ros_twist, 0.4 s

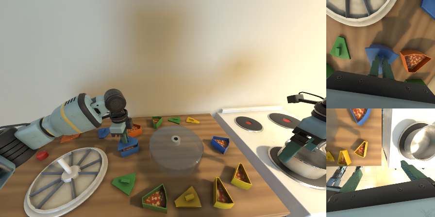R 449 -351 198, 1 -1 -100, 45 -89 1, 110. L 509 244 83, 0 0 -100, 99 16 0, 11. Base. Camera 182 13 477, 84 13 -53, 15 -99 0

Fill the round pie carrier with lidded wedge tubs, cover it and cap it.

right_twist: {linear: {x: 0.000, y: 0.000, z: 0.000}, angular: {x: 0.00, y: 0.00, z: 0.00}}
right_gripper: {position: 0.110}
left_twist: {linear: {x: 0.000, y: -0.011, z: -0.047}, angular: {x: 0.00, y: -0.01, z: -0.01}}
left_gripper: {position: 0.000}
cmd_vel: {linear: {x: 0.000, y: 0.000}, angular: {z: 0.000}}
